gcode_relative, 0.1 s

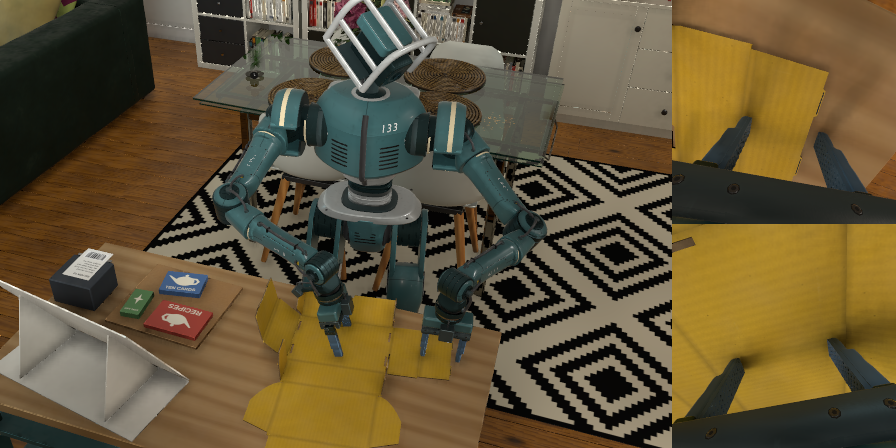R 503 8 17, 1 24 -97, -100 3 0, 94. L 514 244 15, 1 -6 -100, 1 100 -6, 71. Base. Camera 1766 190 1252, -81 -13 -58, -17 99 1

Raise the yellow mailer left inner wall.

T1 G91 G1 X0.0 Y0.0 Z0.0 A0.0 B0.0 C0.0 S94.5
T2 G91 G1 X-0.1 Y-4.1 Z-0.4 A0.0 B0.0 C0.0 S70.8
